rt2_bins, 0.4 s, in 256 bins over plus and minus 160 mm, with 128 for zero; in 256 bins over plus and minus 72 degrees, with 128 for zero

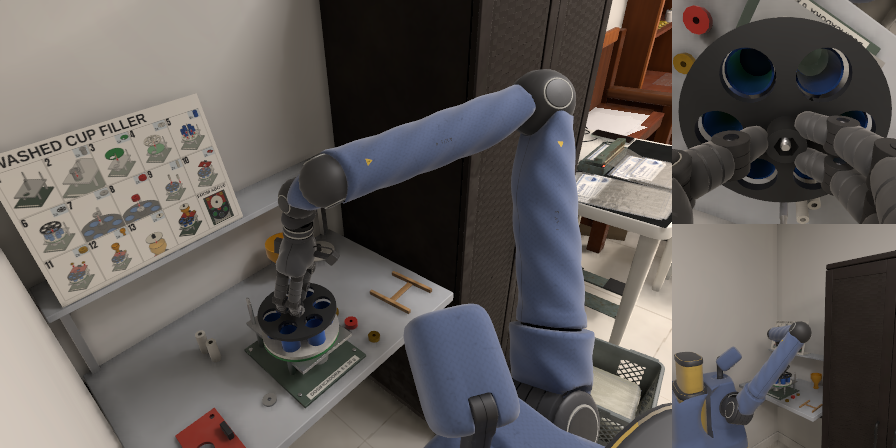R 543 -18 178, 13 11 -99, -57 82 1, 19, tips 0 -23 176, 15 17 178, -15 20 178. Base. Camera -143 290 838, 71 -45 -54, -58 -81 -10

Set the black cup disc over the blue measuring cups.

0 128 128 120 128 128 128 248 128 128 128 128 128 128 128 128 128 128 128 128
